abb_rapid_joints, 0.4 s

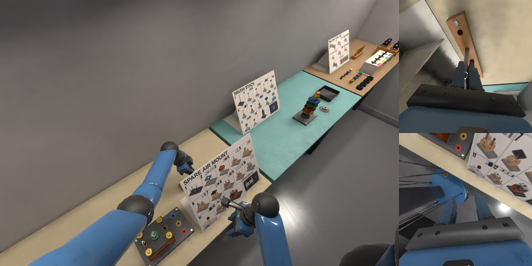R joints 1 -22 131 19 -106 113, 302 -152 1013, 5 30 -95, 95 -31 -5, 44. L joints -16 35 42 23 -71 -77, 606 -21 919, 2 -39 -92, 100 5 0, 11. Torso joints 841. Base. Camera 109 -9 1765, 67 -7 -74, -11 -99 0
T_ROB_R: MoveAbsJ [1.1,-22.0,131.4,18.5,-105.9,113.1], vmax, fine, tool0;
T_ROB_R: g_MoveTo 43.7;
T_ROB_L: MoveAbsJ [-16.0,35.2,42.4,23.0,-71.0,-77.3], vmax, fine, tool0;
T_ROB_L: g_MoveTo 11.3;
Set_torso [840.6];
Set_base [0.0,0.0,0.0];

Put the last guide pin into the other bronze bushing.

T_ROB_R: MoveAbsJ [1.1,-22.0,131.4,18.5,-105.8,113.1], vmax, fine, tool0;
T_ROB_L: MoveAbsJ [-15.9,34.2,46.1,22.6,-73.5,-76.3], vmax, fine, tool0;
T_ROB_L: g_MoveTo 0.0;
